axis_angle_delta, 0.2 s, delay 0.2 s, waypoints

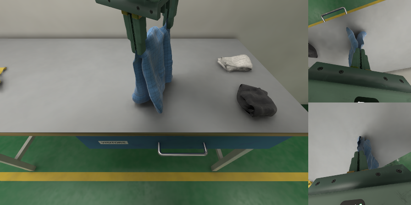R 665 -40 360, 17 3 -99, -47 -88 -11, 3. L 521 32 361, 17 -1 -99, 48 87 8, 2. Base. Head 0 50. Camera 266 0 485, 64 0 -77, 0 -100 0

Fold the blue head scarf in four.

right position: 0.0 -2.6 0.6; rotation: 0.16 0.04 -0.99 12.0; gripper: 0.0
left position: 2.2 0.0 0.7; rotation: 0.16 -0.02 -0.99 11.4; gripper: 0.0
base: 0.0 0.0 0.0
